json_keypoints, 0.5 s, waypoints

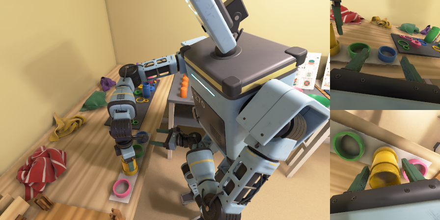R 452 -11 73, 0 0 -100, -11 99 0, 78. L 294 -116 74, 78 -60 -17, -61 -79 0, 80. Base. Camera 445 464 718, -26 -75 -61, -95 32 1
{"right": {"points": [452.4, -11.0, 193.5, 457.4, -59.3, 73.3, 446.6, 38.0, 73.7]}, "left": {"points": [200.4, -44.2, 95.1, 263.6, -155.9, 74.3, 324.6, -76.6, 74.5]}, "base": [0.0, 0.0, 0.000]}

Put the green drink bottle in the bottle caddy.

{"right": {"points": [451.7, -21.2, 261.6, 457.6, -69.3, 141.4, 445.5, 27.9, 141.8]}, "left": {"points": [200.5, -44.3, 95.2, 263.7, -155.9, 74.3, 324.7, -76.6, 74.6]}, "base": [-0.1, 0.2, 0.000]}
